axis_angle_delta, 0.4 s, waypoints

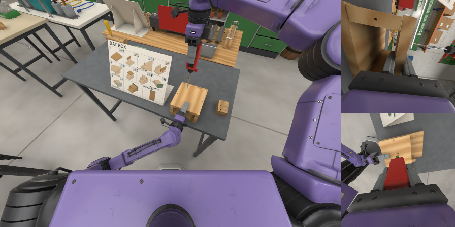R 552 -93 345, -4 -4 -100, 91 -41 -2, 46. L 474 -88 97, 91 -41 0, 0 0 100, 22. Base. Head 0 60. Camera 117 0 636, 50 0 -87, 0 -100 0

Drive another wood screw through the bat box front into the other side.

right position: 0.5 4.8 -1.8; rotation: -0.02 -0.69 0.72 1.1; gripper: 3.6
left position: 0.0 0.0 -0.1; rotation: 0.50 0.78 -0.38 0.1; gripper: 0.0
base: 0.0 0.0 0.0
